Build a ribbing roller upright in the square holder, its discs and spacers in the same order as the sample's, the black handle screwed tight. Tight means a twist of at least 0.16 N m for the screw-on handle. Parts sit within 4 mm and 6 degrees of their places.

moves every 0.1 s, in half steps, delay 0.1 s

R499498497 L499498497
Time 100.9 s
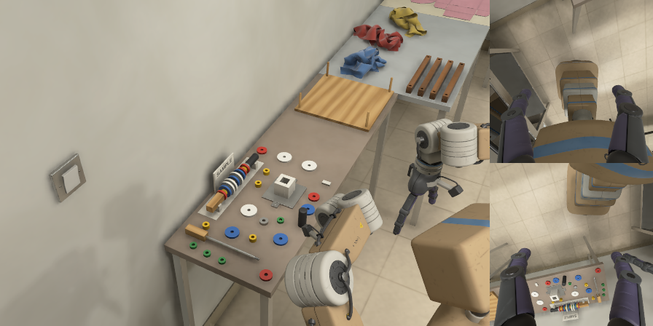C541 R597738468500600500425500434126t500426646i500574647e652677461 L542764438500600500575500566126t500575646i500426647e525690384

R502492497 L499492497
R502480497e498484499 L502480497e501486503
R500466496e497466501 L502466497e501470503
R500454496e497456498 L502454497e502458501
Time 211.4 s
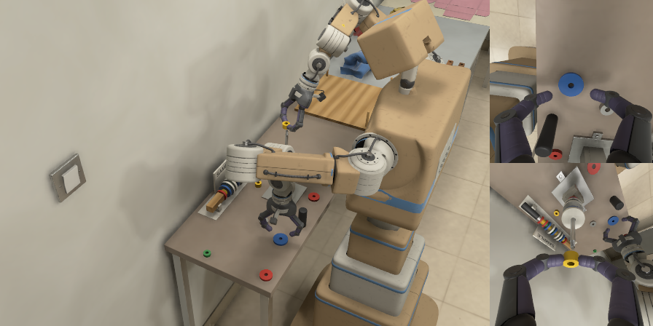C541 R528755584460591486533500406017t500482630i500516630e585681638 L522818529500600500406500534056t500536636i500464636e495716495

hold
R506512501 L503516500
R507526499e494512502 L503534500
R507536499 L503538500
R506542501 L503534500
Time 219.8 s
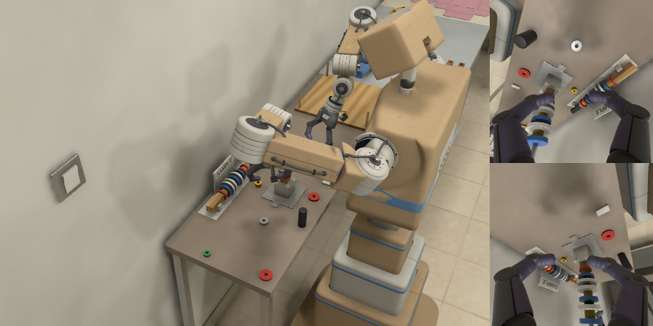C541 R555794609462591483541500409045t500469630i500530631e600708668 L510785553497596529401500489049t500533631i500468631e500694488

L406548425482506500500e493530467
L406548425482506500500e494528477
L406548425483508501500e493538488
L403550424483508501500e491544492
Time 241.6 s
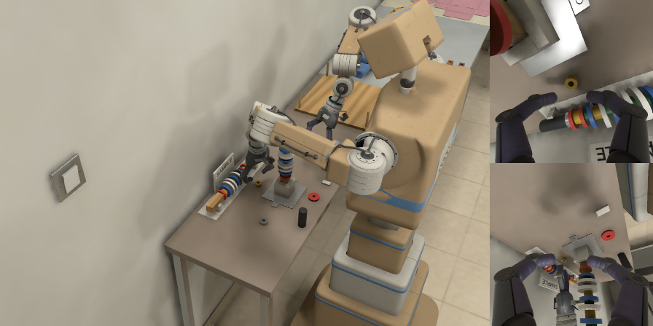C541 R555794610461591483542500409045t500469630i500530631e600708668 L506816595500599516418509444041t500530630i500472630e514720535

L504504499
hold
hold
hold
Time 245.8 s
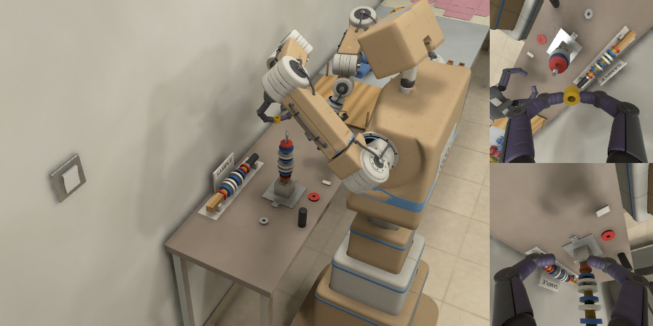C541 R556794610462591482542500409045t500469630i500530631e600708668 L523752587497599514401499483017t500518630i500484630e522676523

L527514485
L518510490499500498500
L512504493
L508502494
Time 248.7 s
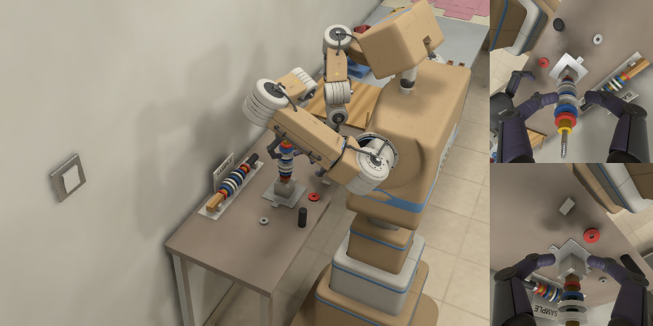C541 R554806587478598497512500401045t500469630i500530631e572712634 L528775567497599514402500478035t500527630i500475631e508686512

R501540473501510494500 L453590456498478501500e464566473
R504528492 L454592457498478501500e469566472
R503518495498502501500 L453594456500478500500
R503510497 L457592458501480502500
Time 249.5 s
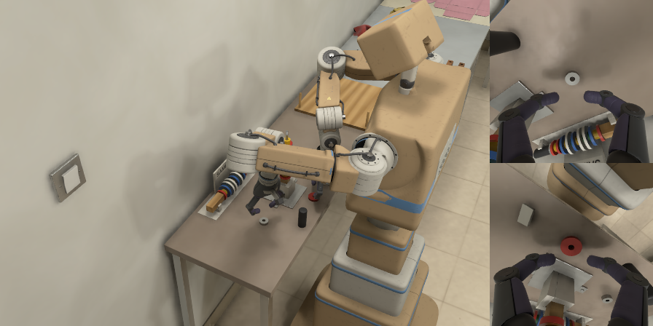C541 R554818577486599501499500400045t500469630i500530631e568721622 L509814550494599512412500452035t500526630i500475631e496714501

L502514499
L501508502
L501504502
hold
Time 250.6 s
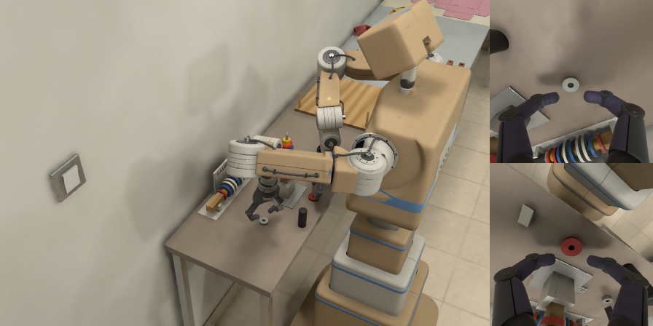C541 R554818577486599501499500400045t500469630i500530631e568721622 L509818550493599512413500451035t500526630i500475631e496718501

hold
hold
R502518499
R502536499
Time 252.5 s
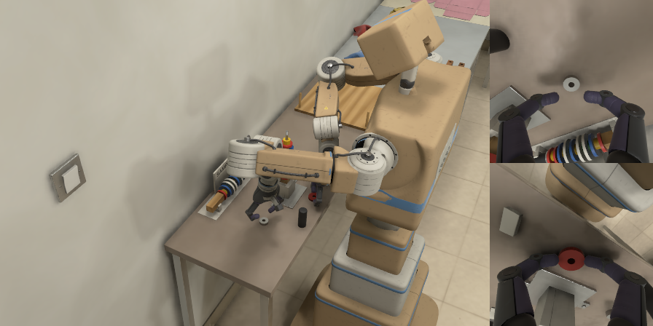C541 R554827577486599500499500400035t500474629i500526629e569731622 L509818550493599512413500451035t500526630i500475631e496718501

R504480502i500496500
R503458500500498500500i500495499
R500434500500496500500i500496499
R494408502500490500500t500502500
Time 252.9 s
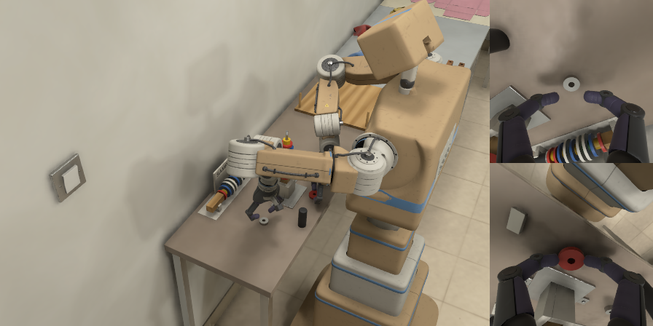C541 R554823577486599500500500400034t500474629i500525630e568728622 L509818550493599512413500451035t500526630i500475631e496718501

R490390503500484500500t500503500e503412516 Le499502498
R487382506500478500500t500504499i500495498e510388509 Le499498506
R484376506502476499500e520386515
R484372506500474497500e530394517
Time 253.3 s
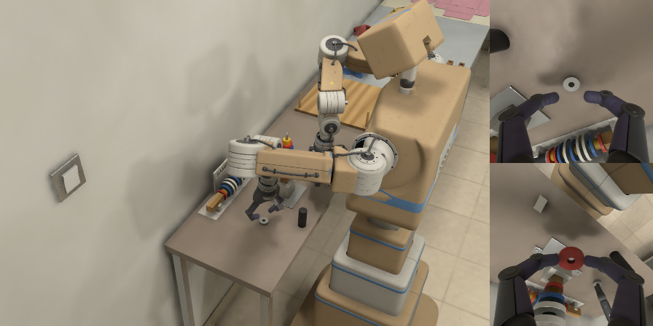C541 R552802578485599499510500401033t500475630i500525630e569710625 L509818550493599512413500451035t500526630i500475631e496718501

R484372506499472498500e540396514
R483374504500472500500e543404508
R483374504500474500500
R482374507500474497500
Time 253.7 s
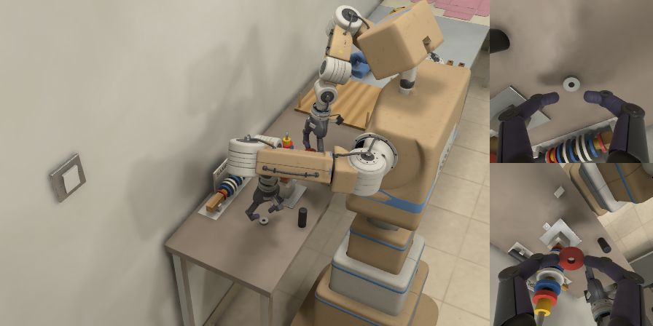C541 R548775579486599496530501404033t500475630i500525630e577687628 L509818550493599512413500451035t500526630i500475631e496717501

R478384508500474497500e545430489
R453420513500478500500e531448474
R430462519500484500500e504482468
R436496520500492500500
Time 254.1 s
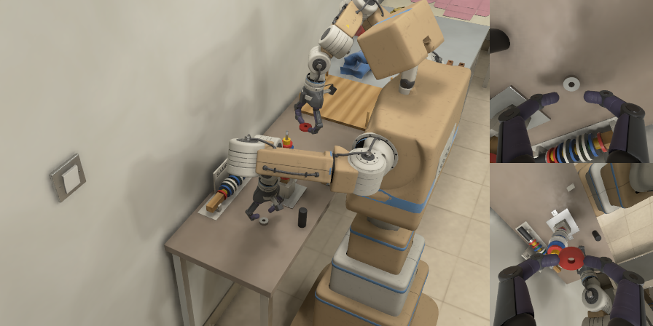C541 R541753581488599494546500411033t500475630i500525630e586673626 L509818550493599512413500451035t500526630i500475631e496717501

R455512514
R476514509
R487510506
R493504504
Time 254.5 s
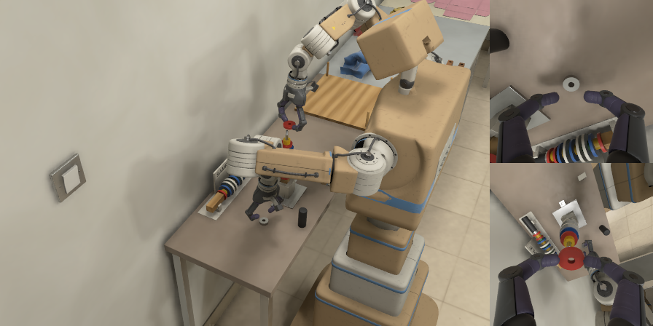C541 R530754584489599493549500413033t500475630i500525630e583675622 L509818550493599512413500451035t500526630i500475631e496717501

R497500503
hold
hold
hold
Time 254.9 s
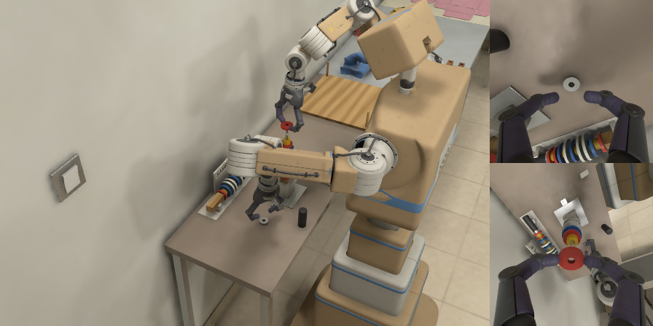C541 R529755584488599493549500413033t500475630i500525630e582676621 L509818550493599512413500451035t500526630i500475631e496717501

R504510502t500505498i500492497 L501516502
R506524501t500506498i500491497 L501536502
R504532502 L504540502
R504536502t500505498i500493498 L503534500
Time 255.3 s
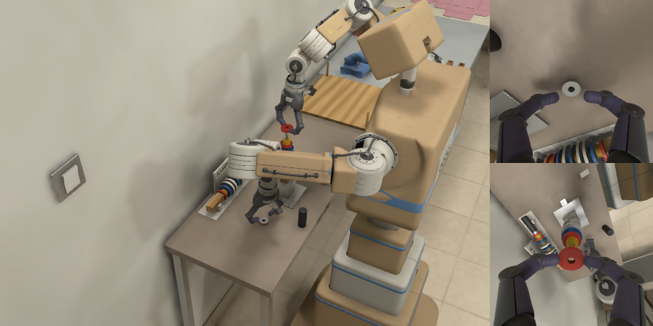C541 R529758584488599493549500413033t500475630i500524630e581678622 L509823550493599512413500451035t500526630i500475631e497720502

R506538501t500503499i500496499 L503520500
R503534500i500497499
R503522500
Rt500502499i500496499
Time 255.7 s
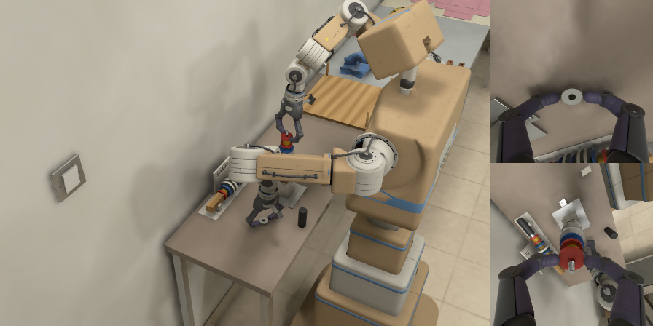C541 R529766584488599494549500413033t500475630i500525630e579682623 L509827550493599512413500451034t500526630i500475630e497724503

Li500499501
hold
Ri500497499 Lt500496500i500504501
R504496502t500501500i500499500 L503498497
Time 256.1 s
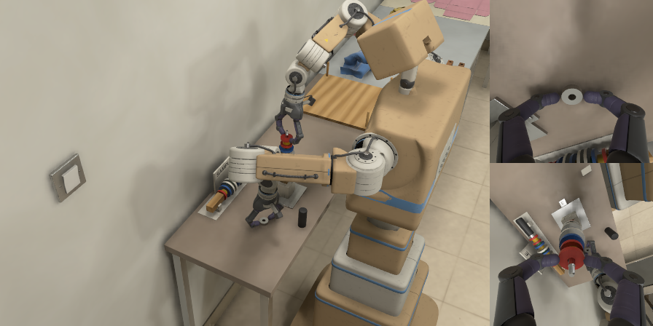C541 R529767584488599494549500413034t500475630i500525630e578683623 L509827550493599512413500451034t500526630i500475630e497724502

R504494502t500499500i500501500 Lt500496501i500504501
Rt500497500i500503500 L503496497t500497501i500504501
R508494504t500497500 Lt500502500i500501500
R530492517t500497500 Lt500500499i500503499
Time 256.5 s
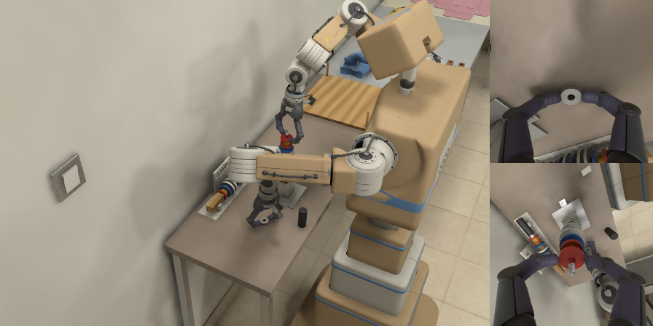C541 R529766584488599493549500413037t500473630i500527631e578682624 L509827550493599512413500451026t500521630i500479631e497724502

R554492530 Lt500498498i500507497
R568500553498500501500e536490574 Lt500494497i500509496
R567510571497502505500e546498589
R557526593495504509500 L501492502t500493497i500509496
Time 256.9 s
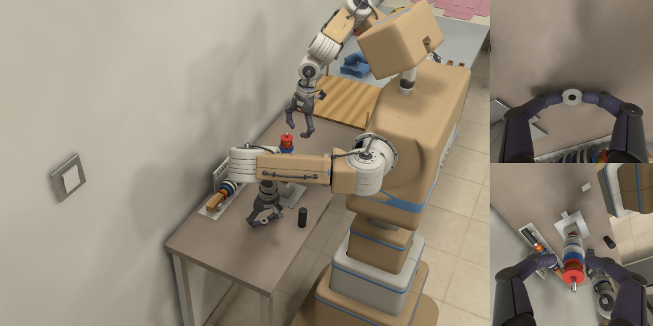C541 R540766593486599493549501413041t500471630i500528630e584680634 L509827550493599512413500451024t500522629i500482630e497724502

R544540606493504511500 L501484502t500494498i500508497
R538548614493504511500 L503458503t500497500i500505499
R536550616493504514500 L507432505500502500500i500504499e499450498
R536550616493506514500 L512406514500506500500e503432503
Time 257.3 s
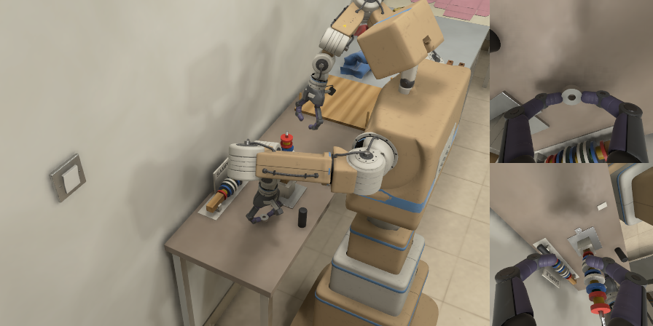C541 R548775615477597488546500411041t500471630i500528630e597687657 L509821550493599512413500451024t500521630i500481630e497721502

R536548616493506514500 L516388526499512498500t500496498i500506497e509422511
R535548617494506515500 L520380533499516498500t500495498i500507497e517416517
R535548614494506515500 L522376536499518498500i500508496e523412515
R529538591496504511500 L522376536500518500500t500494497i500509496
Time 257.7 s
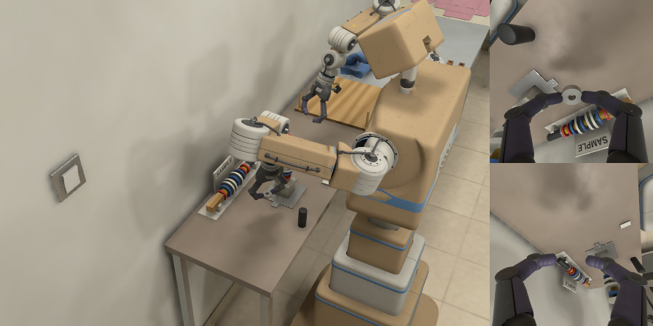C541 R555786640467593484543500410041t500471630i500528630e620700675 L513798556494599513409500459023t500521630i500481630e498705503

R521528566498502510500 L522376536500516500500i500510496
R511514535499502506500 L522376536499516498500
L524374538499518498500t500493497
L522378536499518498500
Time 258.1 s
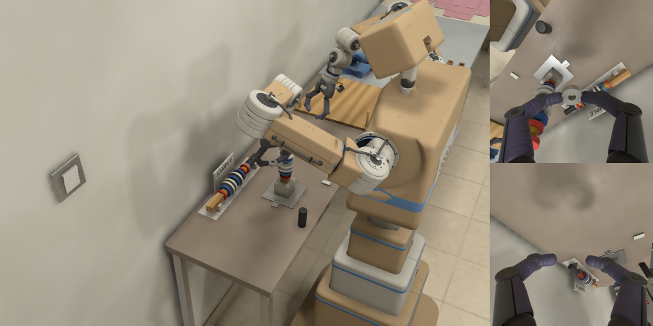C541 R559792653462591482541500409041t500471630i500528630e635709679 L517772564496599514404500471023t500521630i500481630e505688505

L525384539500518500500e552434522
L536422559500514500500e554454549
L544462575500510500500
L538496565
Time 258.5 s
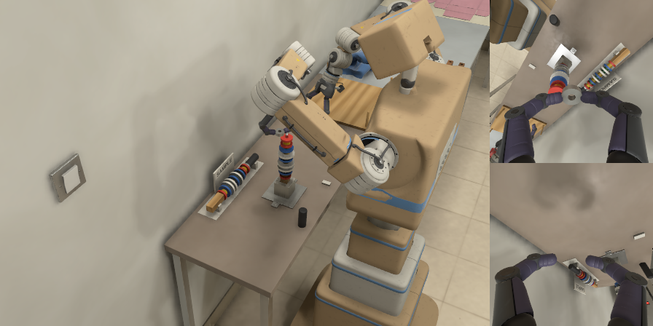C541 R559792652462591483541500409041t500471630i500528630e635709679 L524752575497599514402500482023t500521630i500481630e515675510

L525510539t500494498
R499496496 L515514521t500495498i500509496
L510510512t500497499i500506498
L508504506i500505498
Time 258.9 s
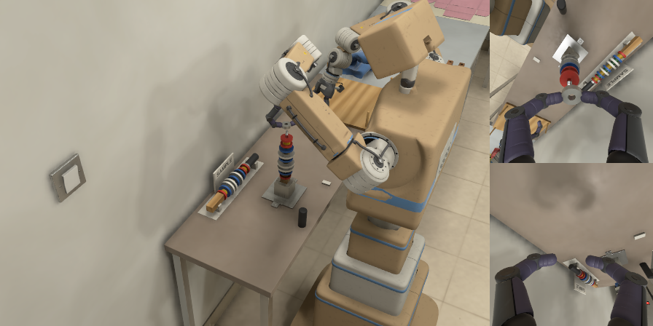C541 R559792653462591483541500409041t500471630i500528630e635709679 L529754584497599513401500483023t500521630i500481630e520676521

L504500502
hold
L500498497
L500498497
hold
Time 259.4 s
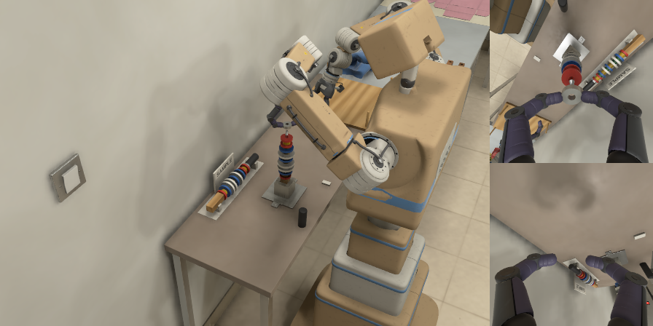C541 R559792653462591483541500409041t500471630i500528630e635709679 L529755585497599514401500483024t500521630i500481631e521676522

hold
hold
hold
R499496496 L501498494
R498496494 L499498493
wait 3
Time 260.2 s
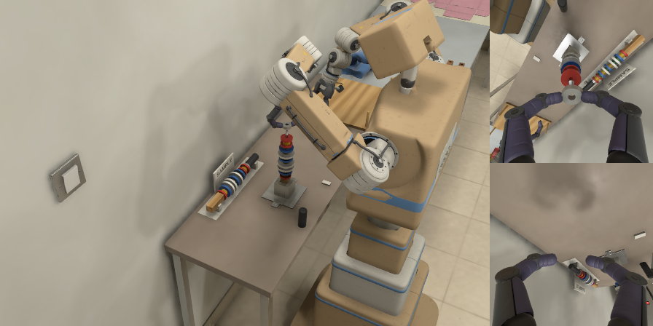C541 R558792652462591483541500409041t500471630i500528630e634709679 L529755585497599514401500483024t500521630i500481631e520677522

L502508496
L503520495
L502528496
L500530497
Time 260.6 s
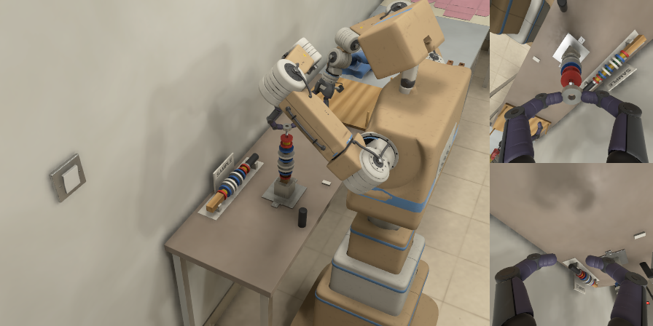C541 R558792652461591483541500409041t500471630i500528630e634709679 L529757585497599514401500483024t500521630i500481631e519678522

L502530496
L502526496
L502516496
hold
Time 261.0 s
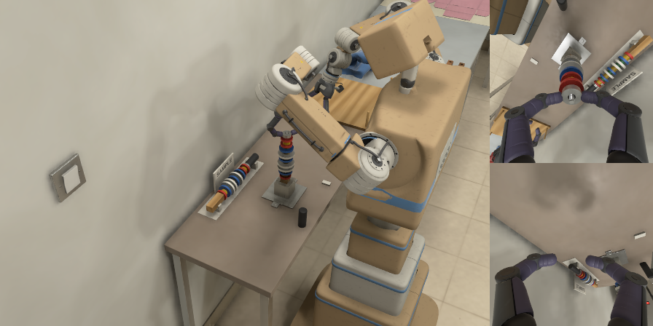C541 R558792652462591483541500409041t500471630i500528630e634709679 L529764585497599514401500483024t500521630i500481631e517682523

hold
hold
Lt500498499i500503499
L500496497t500500499i500501500
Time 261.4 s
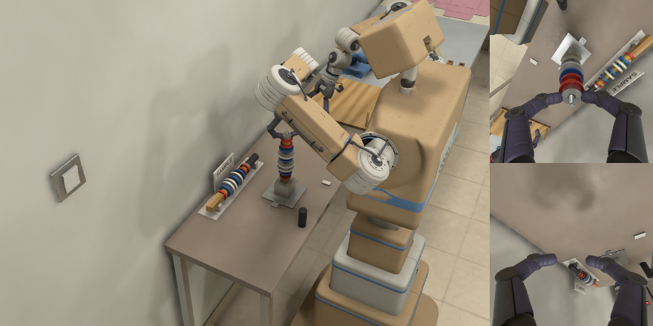C541 R558792652461591483541500409041t500471630i500528630e634709679 L529765585497599514401500483024t500521630i500481631e517682524

L502494496t500502500i500498500
L502494490t500504500i500496500
L506492466t500508500i500491499
L511494441500502500500
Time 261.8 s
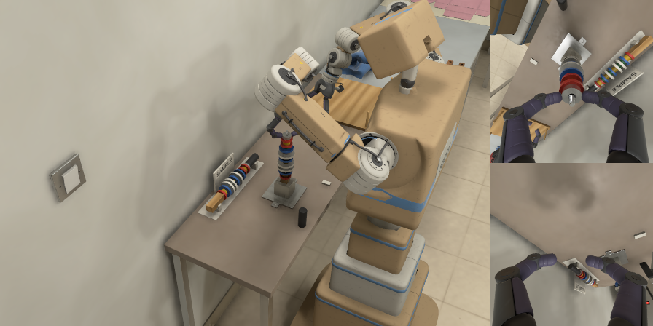C541 R558792652461591483541500409041t500471630i500528630e634709679 L529764584497599514401500483028t500523630i500479631e517682523

L516506422499508498500t500504500e475494451
L519524414496514498500i500498500
L523554416492526499500t500499500
L525582424489536499500
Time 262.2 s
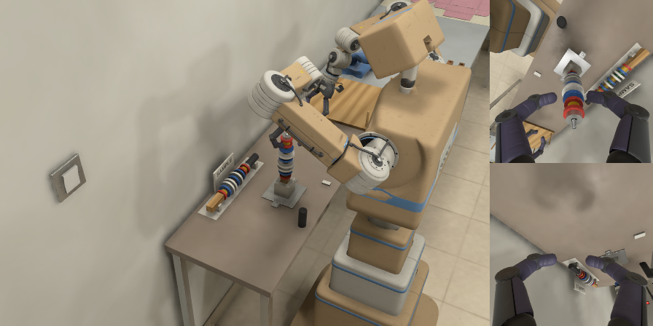C541 R558791652461591483541500409041t500471630i500528630e634708679 L532766570498599513401500488042t500530630i500471630e512681513

R502496499 L525594430487542500500
L525598430487542500500
L526598431488540502500
L524594441491536502500e492562530
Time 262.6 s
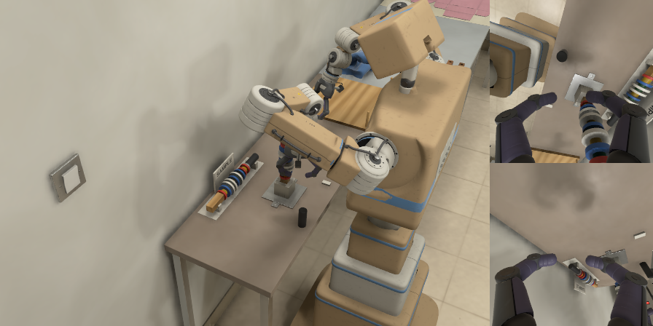C541 R558791652461591483541500409041t500471630i500528630e635708679 L537786554501600505401500517041t500529630i500471630e506692514

L515572462494522502500e495552525
L507548481497510500500e496540514
L504530492e499528508
Re494494499 L502518496e497520503
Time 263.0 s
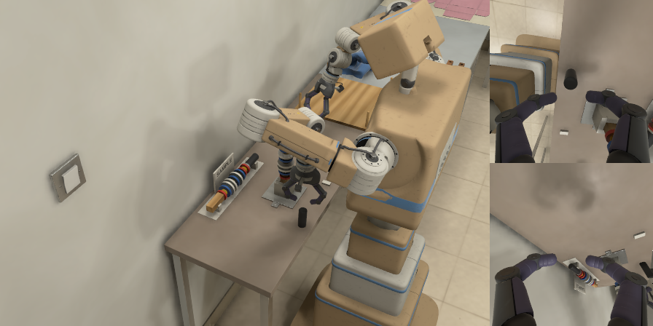C541 R558791652461591483541500409041t500471630i500528630e635709679 L540802546500600500406500534041t500529630i500471630e505703519

L500510497501500502500
L500504497
hold
L500498497500500500500
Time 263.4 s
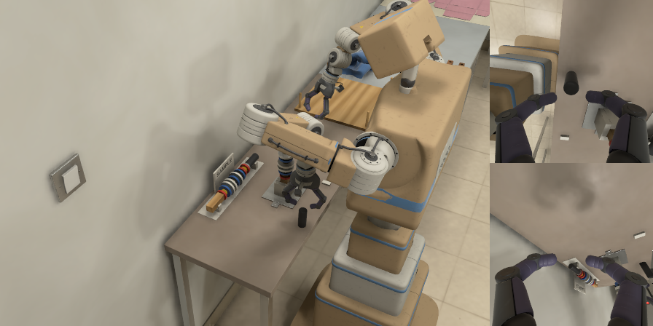C541 R558791652462591483541500409041t500471630i500528630e634708679 L541806546500600500406500535041t500529630i500471630e504706520

hold
hold
hold
L502524499
L502550499
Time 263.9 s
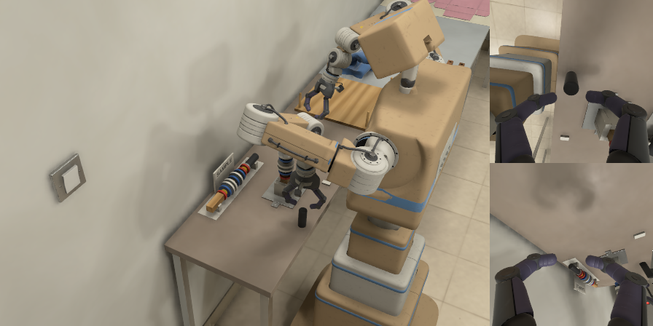C541 R558791652461591483541500409041t500471630i500528630e634708679 L540806546500600500406500535041t500529630i500471630e504706520

R500498497 L500558497
L500548497
L500526497
L502508496
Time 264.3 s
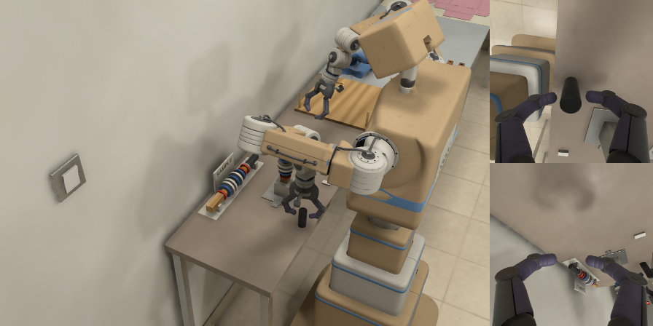C541 R558791652462591483541500409041t500471630i500528630e634708679 L540818546500600500406500535041t500529630i500471630e504716522

hold
hold
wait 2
L500498500
hold
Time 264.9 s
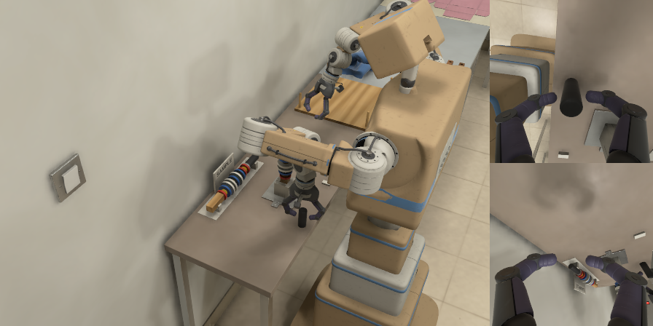C541 R558791652461591483541500409041t500471630i500528630e634708679 L540818546500600500406500535041t500529630i500471630e504717522

hold
hold
Lt500489500i500511500
Lt500498499i500503499
Lt500497500i500503500
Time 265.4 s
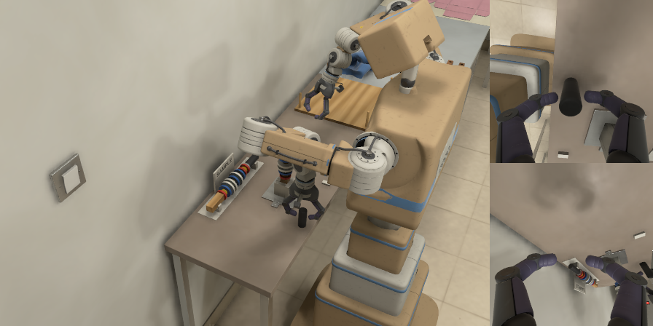C541 R558791652462591483541500409041t500471630i500528630e634708679 L540818546500600500406500535031t500524630i500476631e504717522

Lt500499500i500505500
Lt500498500i500504500
Lt500497500i500505500
Lt500496500i500503500
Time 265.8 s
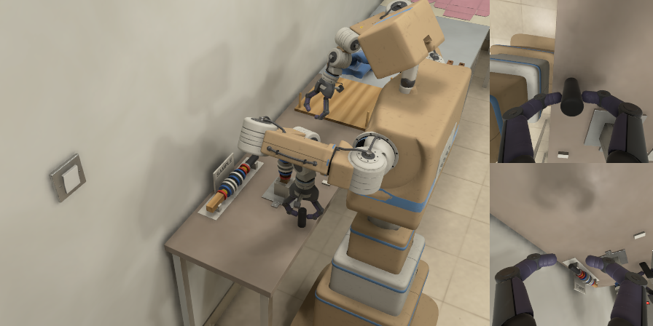C541 R558791652462591483541500409041t500471630i500528630e634708679 L540818546500600500406500535026t500523630i500480630e504717522

Lt500501500i500501500
Lt500499499i500505498
Lt500496497i500510495
Lt500493496i500512494
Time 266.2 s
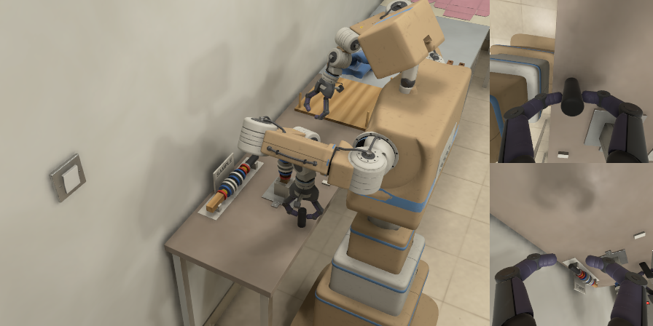C541 R558791652462591483541500409041t500471630i500528630e634708679 L540818546500600500406500535024t500522630i500481630e504717522

Li500510495
Lt500492497i500511495
hold
hold
